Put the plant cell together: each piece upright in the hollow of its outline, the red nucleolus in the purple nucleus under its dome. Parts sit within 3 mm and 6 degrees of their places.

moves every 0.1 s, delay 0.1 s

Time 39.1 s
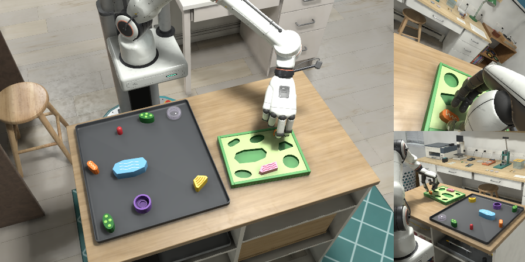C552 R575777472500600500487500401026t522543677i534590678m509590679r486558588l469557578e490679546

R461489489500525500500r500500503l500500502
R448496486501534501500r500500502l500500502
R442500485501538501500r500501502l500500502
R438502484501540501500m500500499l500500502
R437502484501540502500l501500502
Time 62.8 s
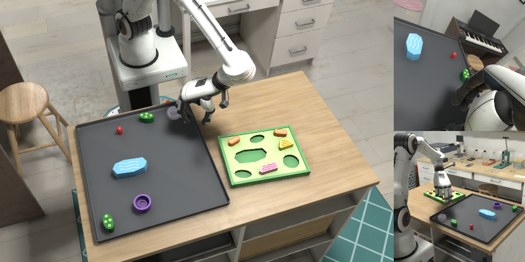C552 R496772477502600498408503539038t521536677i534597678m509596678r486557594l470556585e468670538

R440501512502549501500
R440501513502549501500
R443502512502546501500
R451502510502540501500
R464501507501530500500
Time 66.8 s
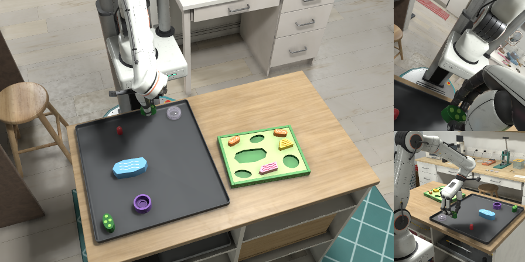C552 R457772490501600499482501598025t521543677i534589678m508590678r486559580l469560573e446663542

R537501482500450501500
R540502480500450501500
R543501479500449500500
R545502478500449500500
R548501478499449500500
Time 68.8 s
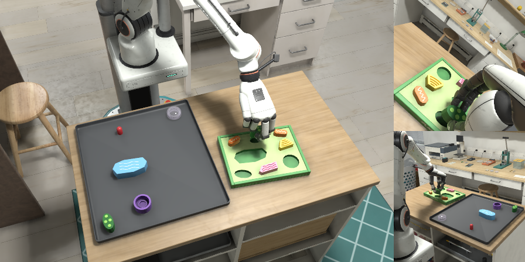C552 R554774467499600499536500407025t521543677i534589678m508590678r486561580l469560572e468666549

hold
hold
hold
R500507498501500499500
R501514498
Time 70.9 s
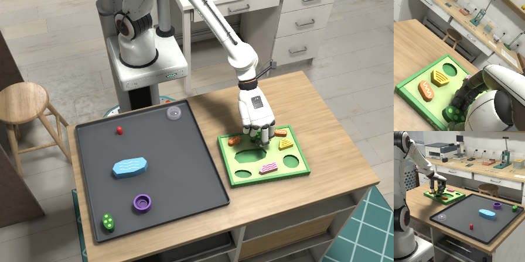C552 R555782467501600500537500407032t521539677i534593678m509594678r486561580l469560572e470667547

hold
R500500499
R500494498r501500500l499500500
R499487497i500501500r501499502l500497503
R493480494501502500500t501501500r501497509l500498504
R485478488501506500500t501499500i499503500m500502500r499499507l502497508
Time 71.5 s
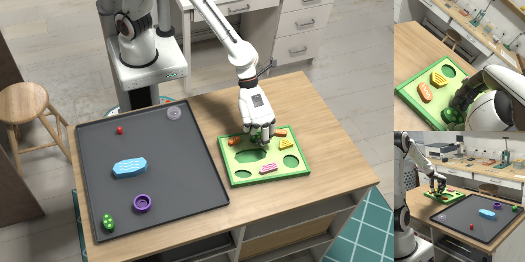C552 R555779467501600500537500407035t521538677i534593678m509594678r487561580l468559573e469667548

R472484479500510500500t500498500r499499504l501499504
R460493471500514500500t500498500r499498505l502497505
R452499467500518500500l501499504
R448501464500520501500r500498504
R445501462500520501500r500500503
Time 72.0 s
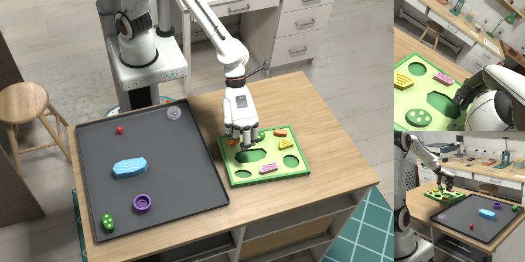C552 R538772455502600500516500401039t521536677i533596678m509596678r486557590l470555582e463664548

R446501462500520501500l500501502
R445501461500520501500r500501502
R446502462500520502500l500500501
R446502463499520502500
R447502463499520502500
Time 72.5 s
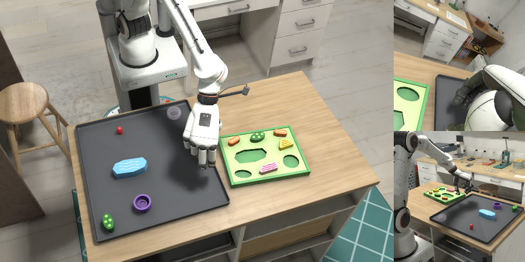C552 R508772435502600501478501402039t521536677i533596678m509596678r486557594l470556585e459666541

R447502462499520502500
R446502462499520501500
R446501462500520501500
R446501462500520502500
R446502461499520502500
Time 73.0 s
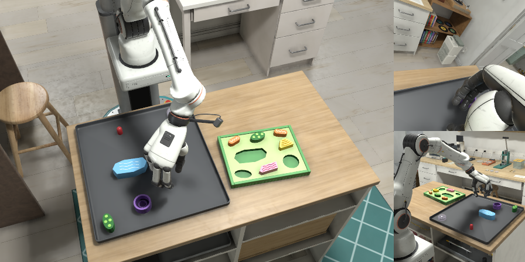C552 R475772413502600500441502420039t521536677i533596678m509596678r486557594l470555585e456674525

R447502461499520501500
R447502461499520501500
R448502463500519502500
R456502467500516502500
R463501471499514502500
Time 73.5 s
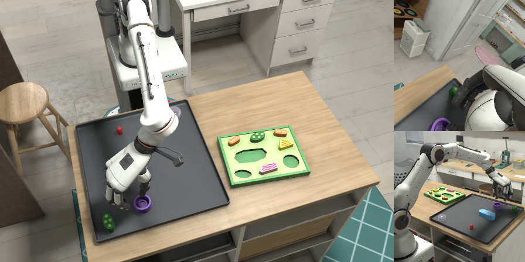C552 R449772395502600500417501444039t521536677i533596678m509596678r486557594l470555585e452685511

R474502478499510501500
R485502485499505501500
R493501492499502501500
R499501496500501501500
hold
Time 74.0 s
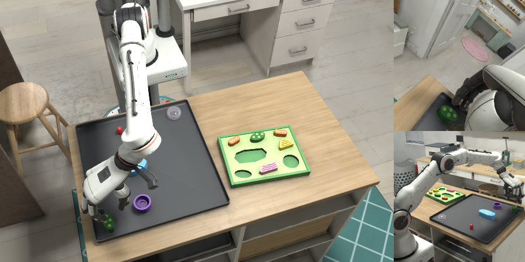C552 R436772386501600500410501457039t521536677i533596678m509596678r486557594l470555585e449696502

R502501496
hold
R500502496
R495511494
R490520491
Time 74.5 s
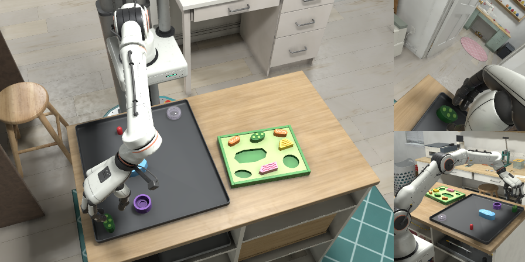C552 R436773386500600500409500458039t521536677i533596678m509596678r486557594l470555585e449697501

R490525491
R493524492500499500500t500501500i500499500
R496521494t500505499i500497499m500498499r500500499l500500499
R499517496t500502500i500498500m500498500r499500500l501500500
R501509497t500504499i500498499m500498499r500500499
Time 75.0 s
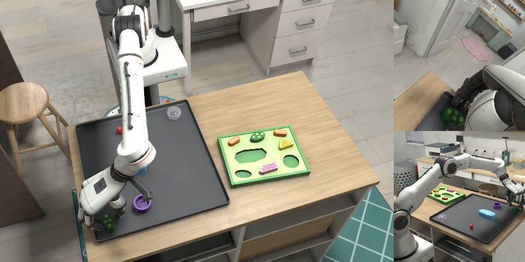C552 R432785384500600500410500457035t521539676i533595678m509596678r486557594l470555584e447702498

R501503497t500506499i500497500m500497500r500501496l501501497
Rt500499500i501500500m501500500r500500501l500500501
Rt500500501i500499501m500499501r500500501l500500501
Rt500497501i500496500m500496500
Ri500495500
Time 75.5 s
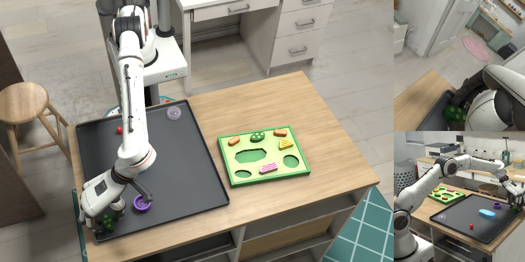C552 R432786384500600500410500457032t521541676i534593678m509594678r486557593l470556584e447701498

Ri500494500m500495500
Ri500495500m500495500
Ri500499500
Rt500506499i500499499m500500499
Rt501510498i499498499m500500499r500500497l500500497
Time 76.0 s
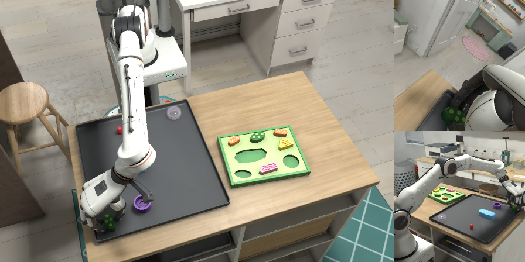C552 R432786384500600500410500457027t521538677i534587678m509587678r486557594l470556585e447701498

Rt501513497i499495498m500498498r500500496l501500496
Rm500496498r500500496l501501496
Ri499494498m500495498r500500496l501501496
Rr500500496l501501496
Rr500501496
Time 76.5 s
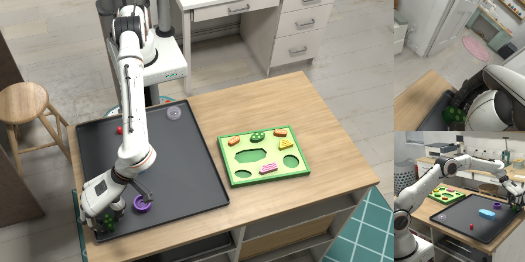C552 R432786384500600500410500457025t521541676i534588678m509589677r486557589l470556580e447701498

R501500497r500501496l500501497
R501491497r500501496l500501497
R502481497
R507472499500498501500r499501496l500501497
R516469503500496501500
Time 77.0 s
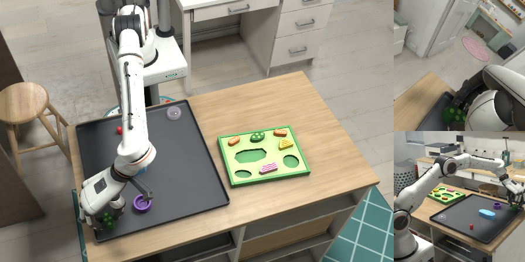C552 R432781384500600500410500457025t521541676i534588678m509589677r486558583l470558575e447700499

R529478509501492500500
R541490514501488500500r500502499l500501499
R552498518501486500500
R555499519500485500500
R558501520500484500500r499502499
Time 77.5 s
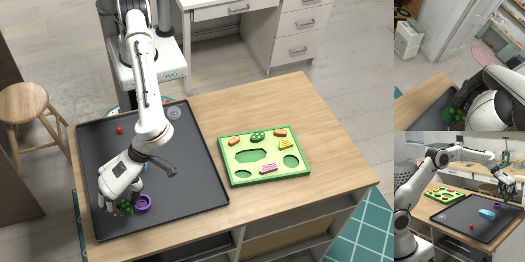C552 R453771392499600500420499439025t521541676i534588678m509589677r486560580l469560572e454685511

R556501521501484500500
R556501521501484499500
R557501520501484499500
R557501520501484499500
R558501520501484499500
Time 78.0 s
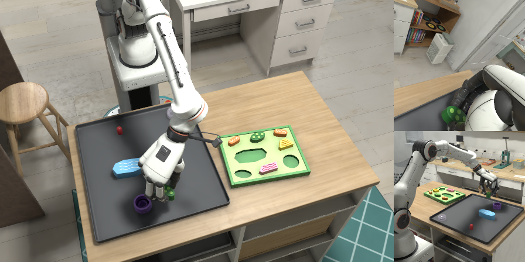C552 R480771404499600499440499420025t521541676i534588678m509589677r485561579l469560572e460679520

R557501520501484499500
R557501520500484499500
R556501520500484499500
R556501520501484499500
R556503520501484499500
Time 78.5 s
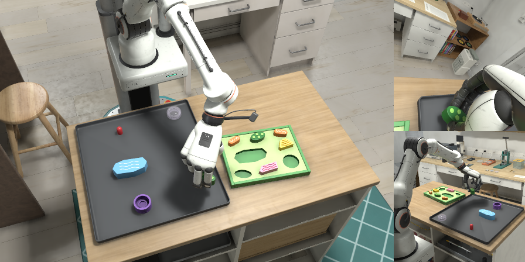C552 R512771417498600499467499406025t521541676i534588678m509589677r485561579l469560572e467676528

R553505519501485499500
R546507516501487499500
R535508511500490499500
R521507505500494498500
R509505501
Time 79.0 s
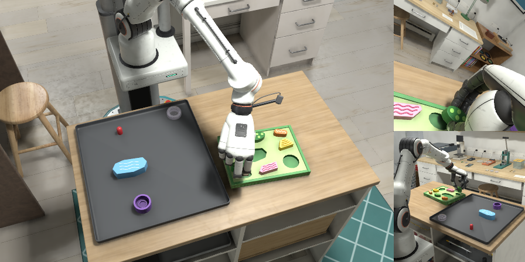C552 R538774428498600499492499400025t521541676i534588678m509589677r485561579l469560572e474677531

R502503498
hold
R500501497
R500501497500499500500
hold
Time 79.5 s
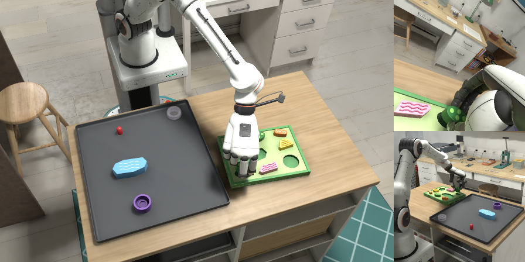C552 R540775429499600499494499400025t521541676i534588678m509589677r485561579l469560572e475677531

hold
R500507497501500499500
R500513497
R500515497501499499500
R500512498
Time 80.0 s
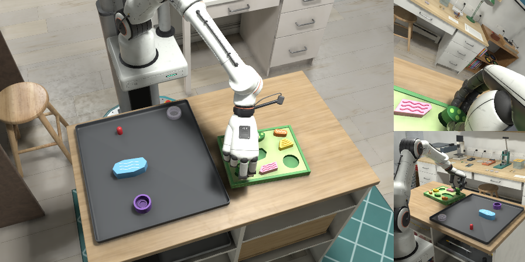C552 R540777429500600500495500400025t521541676i534588678m509589677r485561579l469560572e475678530

R499511498
R500510498
R500506498
hold
hold
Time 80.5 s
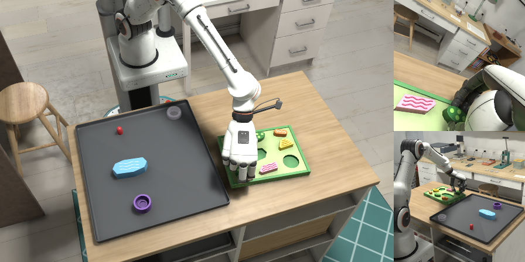C552 R540783429500600501496501400025t521541676i534588678m509589677r485561579l469560572e476679529

hold
Rt500507498i500496499m500497499
Rt500502500i500499500m500499500
Rt500499500i500501500m500501500
Rt500499500i500502500m500501500
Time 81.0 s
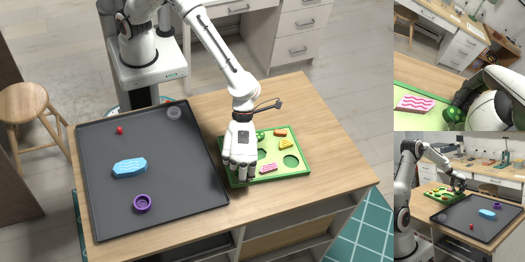C552 R540782429501600500496500400027t521540677i534588678m509589678r485561579l469560572e476679529

Rt500499500i500502500m500502500
Rt500498500i500503500m500503500
hold
Ri500503500m500502500r500499502l500499502
R500500498t501500500m500502500l500500504
R500494498i500502500r500497508l500498505
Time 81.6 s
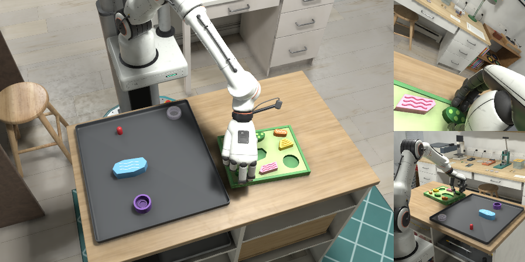C552 R540782429501600500496500400033t521538677i534592678m509593678r485561580l469560573e476679529

R499487498500501500500t500501500r500498505l502497508
R493481496500503500500r500498509l501498505
R484480493500505500500t500498500i500503500m500503500r500499507l501500504
R470485488500509500500t500492500i500509500m500508500r500499506l500500502
R458494485501513500500t500486500i500514500m500514500l501500502
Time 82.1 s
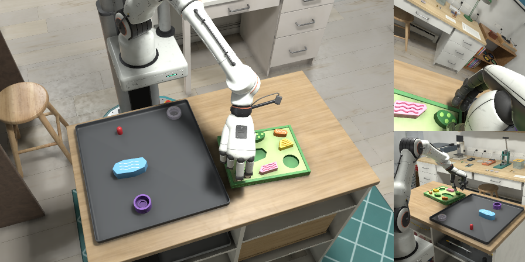C552 R536774428501600500492500400035t521538677i534594678m509595678r486557591l469557581e473676531

R449500483501515501500
R444500481500517501500l501499502
R444502481500518501500
R443502481500518501500
R442502481500518501500
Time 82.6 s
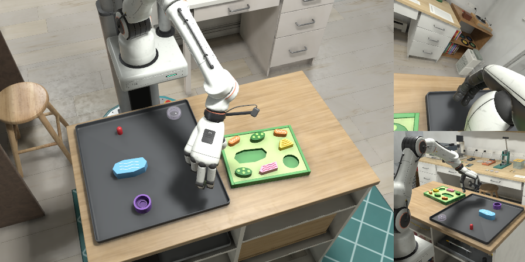C552 R509772419501600500463500407062t521525677i534608678m509609678r486557594l470556584e466674529

R443502481501517501500
R444502481501517502500
R443502481500518502500
R446502482500517501500
R454502484500514501500
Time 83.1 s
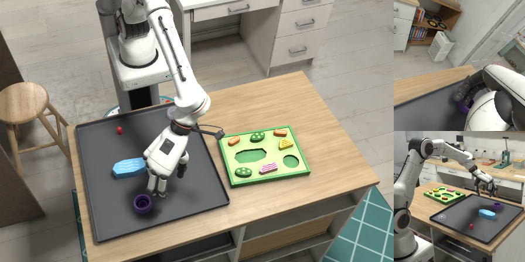C552 R477772409501600500434501425062t521525677i534608678m509609678r486557594l470556584e458676523

R466502487500511502500
R479501491500507502500
R491502495
R499502497500501501500
hold
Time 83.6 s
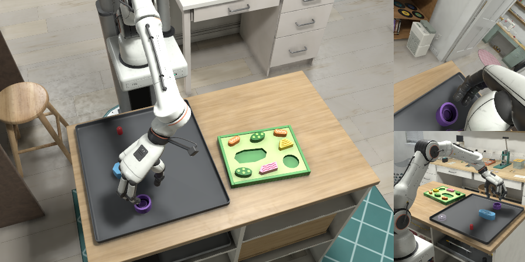C552 R461772404501600500423501437062t521525677i534608678m509609678r486557594l470556584e455679518

hold
R496511494
R492521490
R491526490500499501500
R493525492t500502500i500497500m500497500
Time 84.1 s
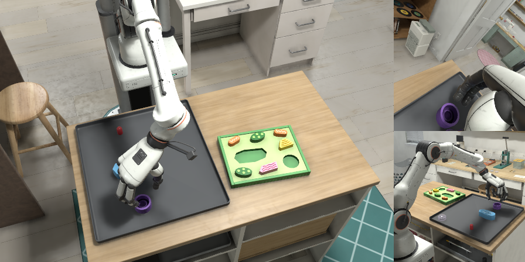C552 R458778402500600500422500437062t521525677i534608678m509609678r486557594l470556584e455682514

R497521495t500505500i500498500m500499500
R500517497t501509499i499497499m500497499r500501497l500500498
R501509498t500501500i500499500m500499500r500500501l500500501
Rt500498500r500500501
Rl501500501
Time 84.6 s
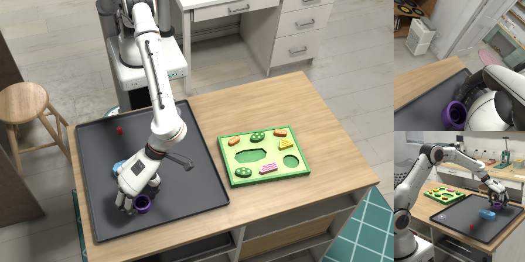C552 R457786401499600500423499437054t522530676i534606678m509606677r486557593l469556584e455684512

Rt500502500i500498500m500498500l501500500
Rt500504500i500495500m500493500
Rt500505500m500495500
Rt500499500i500495500m500496500
Rt500502500i499500500m500500499
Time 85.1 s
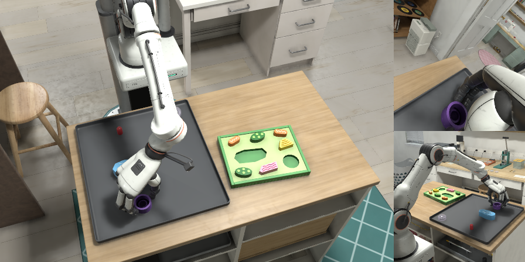C552 R457786401499600500423499437051t522530677i534602678m509602678r486557594l470556585e455684512

Rt500506499i499499499m500498499r500500498l500500498
Rt501512498i499498499m500497499r500500496l501500496
Ri500496499r500500496
Ri500495499m500495499r500500496l501501496
Rr500500496l501501496
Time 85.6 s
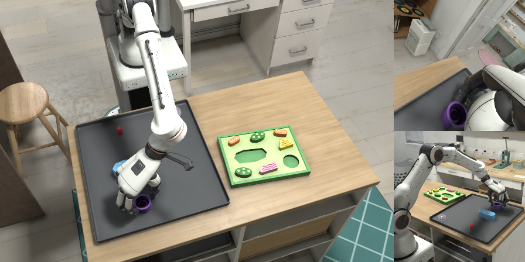C552 R457786401499600500423499437049t522531676i533602678m509602678r486557591l470556581e455684512

Rr500501496
Rt500509499r500501496l500501497
Rr500501496l500501497
R500500498
R500491498r500501496l500501497
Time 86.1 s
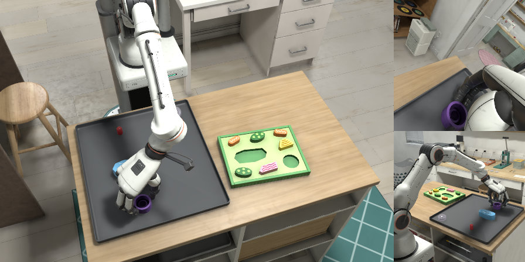C552 R457786401499600500423499437049t522531676i534602678m509602677r486557585l470557576e455684512

R501481498
R508472499500497500500
R518469500500492500500r499502498l500501498
R533478504500486500500
R547489507501480500500
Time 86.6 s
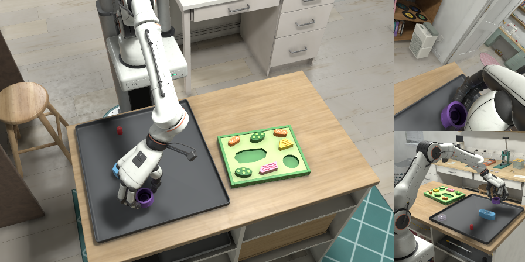C552 R461774401499600499426499432049t522531677i534602677m509602677r486559581l469559573e455680517

R558497509501475500500r500502499
R560500510500474499500
R562501512500473499500
R563501514500473499500
R562501514500473499500
